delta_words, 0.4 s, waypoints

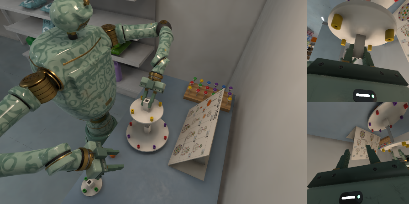R -127 606 256, 64 71 29, -41 -1 91, 50. L -28 606 527, -31 68 -66, 91 2 -40, 26. Base. Camera 892, 1 74 67, 100 -1 0

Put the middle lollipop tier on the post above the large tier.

R right 0 tipaway 0 L down 70 near 2 tipaway 0 close 10
